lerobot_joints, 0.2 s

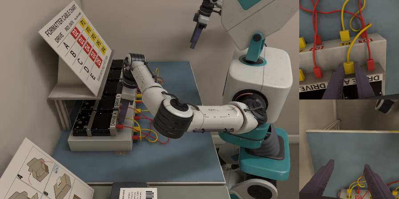R joints 135 71 -94 114 112 -105 32, 379 -321 211, 25 7 -97, -26 97 0, 70. L joints 121 49 -109 101 96 -87 72, 512 274 102, 24 11 -96, -38 92 1, 23. Torso joints 245. Base. Camera 117 886 722, 32 -74 -60, -92 -39 -1
{"right_j1.pos": 134.8, "right_j2.pos": 71.3, "right_j3.pos": -94.0, "right_j4.pos": 114.4, "right_j5.pos": 112.4, "right_j6.pos": -105.3, "right_j7.pos": 32.1, "right_grip.pos": 54, "left_j1.pos": 121.5, "left_j2.pos": 48.8, "left_j3.pos": -109.0, "left_j4.pos": 101.3, "left_j5.pos": 96.1, "left_j6.pos": -86.8, "left_j7.pos": 72.0, "left_grip.pos": 18, "t1.pos": 244.8, "forward.pos": 0.0, "left.pos": 0.0, "turn_left.pos": 0.0}

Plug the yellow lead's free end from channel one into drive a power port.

{"right_j1.pos": 134.8, "right_j2.pos": 71.3, "right_j3.pos": -94.0, "right_j4.pos": 114.5, "right_j5.pos": 112.4, "right_j6.pos": -105.3, "right_j7.pos": 32.1, "right_grip.pos": 55, "left_j1.pos": 121.5, "left_j2.pos": 48.7, "left_j3.pos": -109.0, "left_j4.pos": 101.4, "left_j5.pos": 96.5, "left_j6.pos": -87.1, "left_j7.pos": 72.1, "left_grip.pos": 32, "t1.pos": 244.8, "forward.pos": 0.0, "left.pos": 0.0, "turn_left.pos": 0.0}
